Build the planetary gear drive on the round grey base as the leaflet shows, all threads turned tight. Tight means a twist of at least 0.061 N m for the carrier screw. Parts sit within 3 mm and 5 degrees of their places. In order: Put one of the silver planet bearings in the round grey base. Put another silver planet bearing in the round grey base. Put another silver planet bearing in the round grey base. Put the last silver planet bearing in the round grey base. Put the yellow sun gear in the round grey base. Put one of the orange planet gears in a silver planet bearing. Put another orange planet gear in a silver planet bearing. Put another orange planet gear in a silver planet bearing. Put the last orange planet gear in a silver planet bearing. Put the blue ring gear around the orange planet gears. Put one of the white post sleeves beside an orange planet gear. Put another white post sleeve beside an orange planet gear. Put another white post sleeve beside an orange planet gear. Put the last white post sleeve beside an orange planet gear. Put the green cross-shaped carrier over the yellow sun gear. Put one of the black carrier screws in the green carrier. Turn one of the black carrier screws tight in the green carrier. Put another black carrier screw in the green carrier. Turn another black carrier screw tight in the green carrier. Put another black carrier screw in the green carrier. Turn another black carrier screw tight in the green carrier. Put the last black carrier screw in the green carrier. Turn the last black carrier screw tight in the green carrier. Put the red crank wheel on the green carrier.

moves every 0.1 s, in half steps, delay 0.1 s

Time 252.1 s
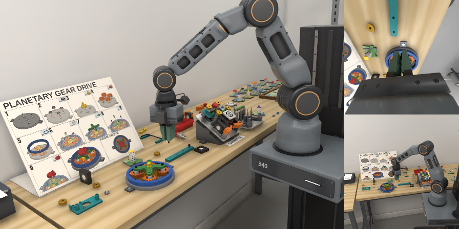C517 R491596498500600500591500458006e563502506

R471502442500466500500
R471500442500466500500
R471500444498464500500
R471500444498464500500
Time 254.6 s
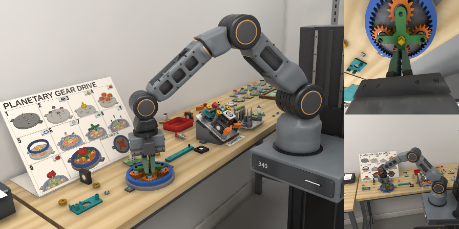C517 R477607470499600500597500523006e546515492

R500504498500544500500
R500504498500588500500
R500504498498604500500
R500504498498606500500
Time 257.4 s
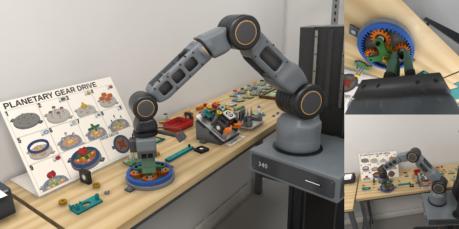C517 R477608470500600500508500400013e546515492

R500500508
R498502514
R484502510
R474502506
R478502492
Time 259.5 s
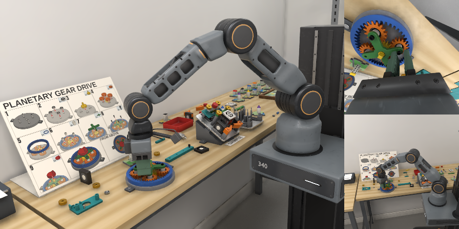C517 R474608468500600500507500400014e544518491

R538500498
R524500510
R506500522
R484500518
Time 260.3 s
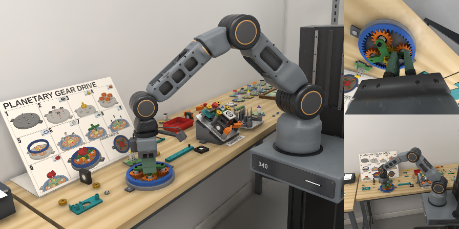C517 R476608470500600499508499400015e545516492

R494500480
R514500482
R528500492
R536500494
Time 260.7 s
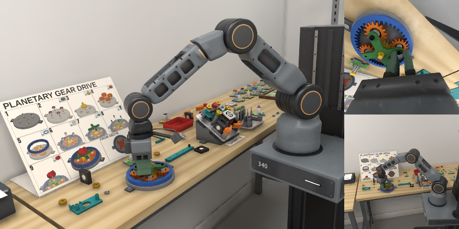C517 R474608468500600500507500400014e544517491

R536500498
R524500510
R508498522
R486500520
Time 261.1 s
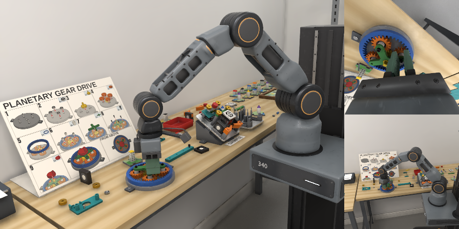C517 R480608469500600500507500400013e548514492

R470500508
R462500506
R462500504
R476502492
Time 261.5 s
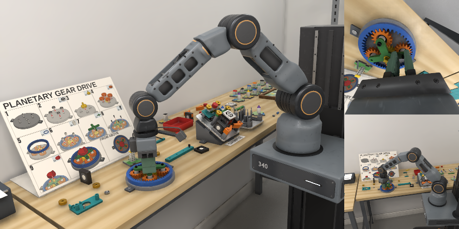C517 R476608470500600499508499400015e545516493

R494502480
R514500482
R530498492
R538498496
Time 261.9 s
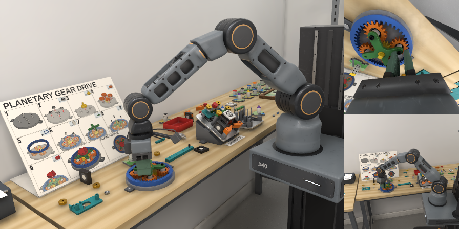C517 R474608468500600500507500400014e544518491

R536500498
R522500510
R508500522
R486500518
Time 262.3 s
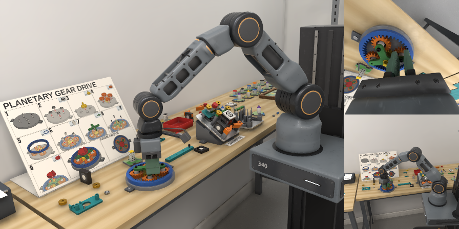C517 R480608469500600500507500400013e548514492

R470500508
R462500506
R464500504
R476500492
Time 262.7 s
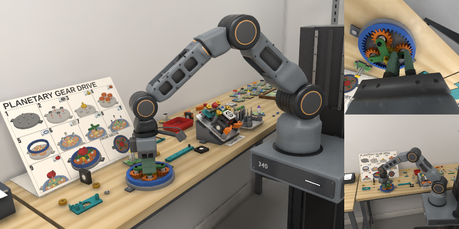C517 R476608470500600499508499400015e545516493

R492500480
R514500482
R530500492
R538500496
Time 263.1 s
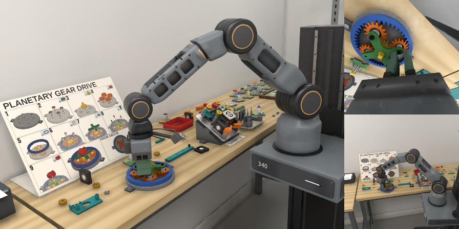C517 R474608468500600500507500400014e544517491

R536500498
R524500510
R508500522
R486500520
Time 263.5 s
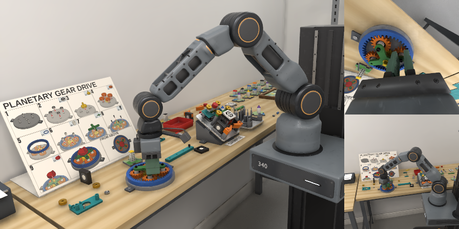C517 R480608469500600500507500400013e548514492

R474500506500500500487
R476500498
R490500494
R498500498
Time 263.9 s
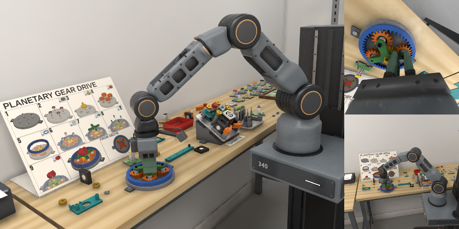C517 R477608470500600499508499400010e546515492

hold
hold
R498500502500544500500
R498500500500586500500
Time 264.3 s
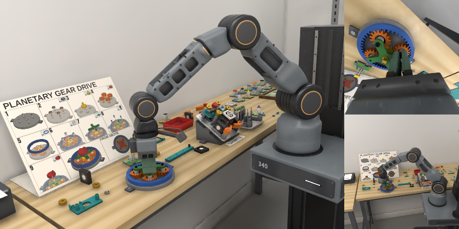C517 R477608469500600500508500400006e546515492

R498500500500602500500
R500500500500500500500
hold
hold
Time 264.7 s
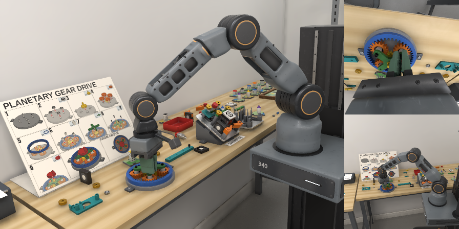C517 R477608469500600499469500405006e546516492

hold
hold
R500500502500508500500
R500500500500546500500
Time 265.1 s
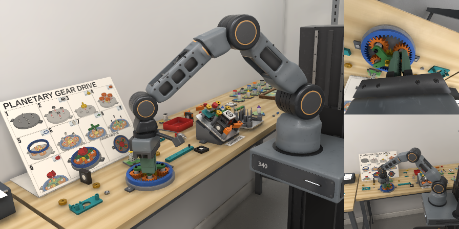C517 R477608469500600500476500403006e546516492

R500500500500580500500
R500500500500562500500
hold
hold
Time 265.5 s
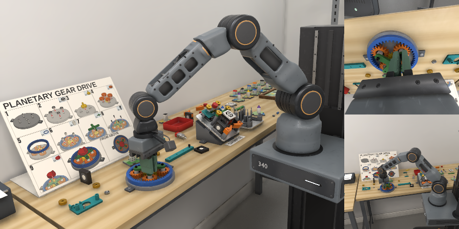C517 R477608469500600500440500420007e546516492

hold
R500500500500500500510
hold
hold
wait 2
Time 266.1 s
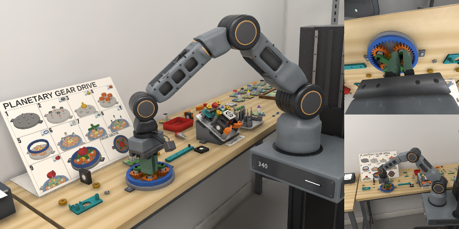C517 R477608469500600500440500420015e546516492

hold
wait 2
R500488500
R502474504500498500500
R510460522500488500500
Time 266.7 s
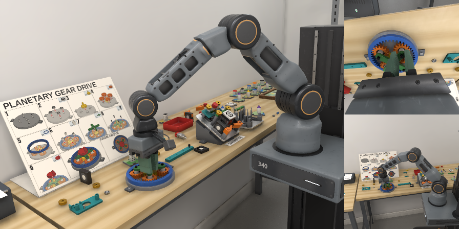C517 R477606469500600500440500420017e546515492

R522458542500476500500
R535472564500470500500
R541490580500466498500
R545498586500466498500
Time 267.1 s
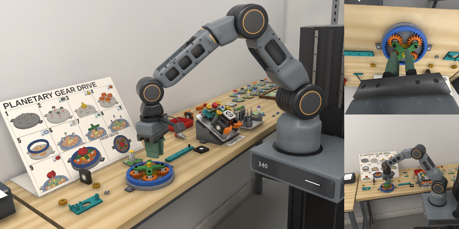C517 R483600480500600499456499410017e553509497

R545498586500466500500
R545498586502466500500
R545500586502466500500
R547500586500466500500
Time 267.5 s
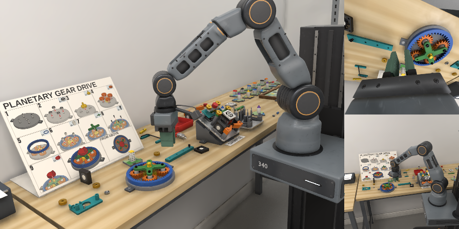C517 R492600499500600500480500402017e561503505

R547500588500466498500
R545500586502466498500
R543502584502466500500
R541512578502466500500
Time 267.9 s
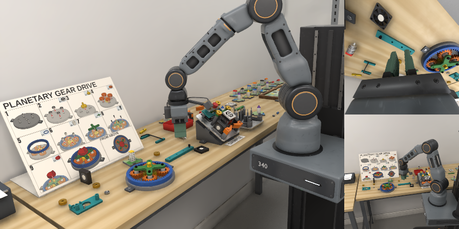C517 R502600518500600500506500400017e568499511

R537524568502470498500
R522530542500478500500
R508530518500488500500
R502518504
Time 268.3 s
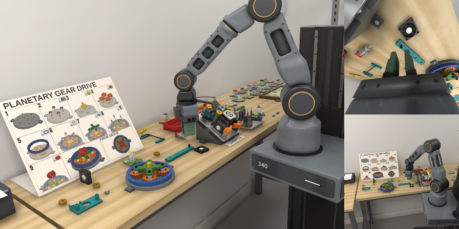C517 R509605530500600499525499403017e570499515

R500506500502498500500
R500500500
hold
R498502500
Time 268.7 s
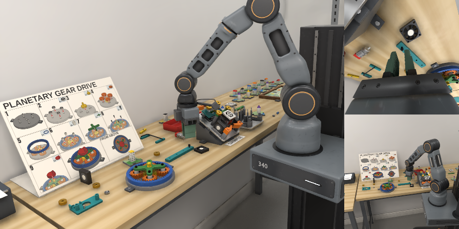C517 R509606530500600500527500404017e569499515

R500516500
R500530498
R500536498
R500534498
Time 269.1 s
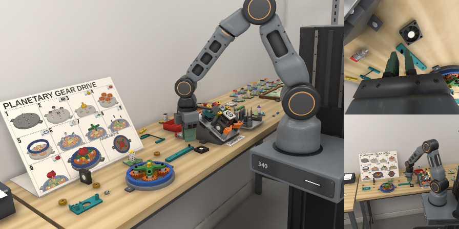C517 R509611530500600500527500404017e567500516

R500524500
hold
R500502500
R500500500500500500483
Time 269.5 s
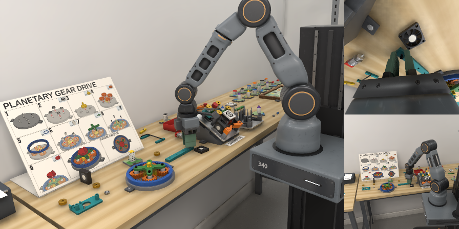C517 R509615530500600500527500404017e563502517

hold
hold
hold
hold
hold
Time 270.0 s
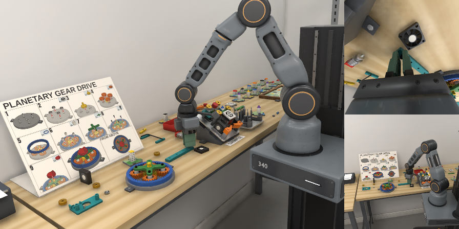C517 R509615530500600500527500404007e563502517

hold
hold
R500496500
R500488500
R500476500
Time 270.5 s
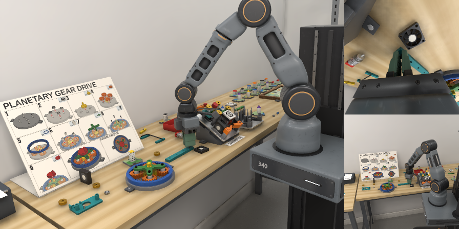C517 R509614530500600500527500404006e563502517

R500464500500498500500
R498454498500486500500
R494448494500472500500
R486450484500464498500
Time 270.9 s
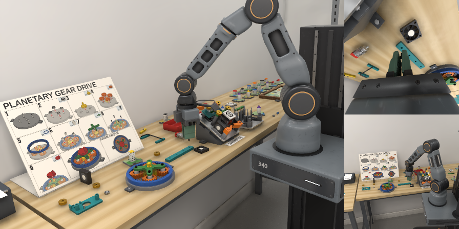C517 R509606529500600500534500406006e568500515

R480456476500464498500
R472466468498464500500
R468478460498464500500
R466490456500464500500
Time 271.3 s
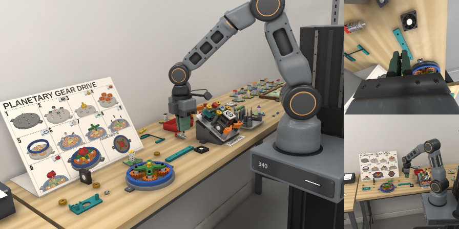C517 R504597523500600500558500419006e571498513

R464498456500466500500
R464500456500466500500
R462500456500464500500
R462500456498464500500
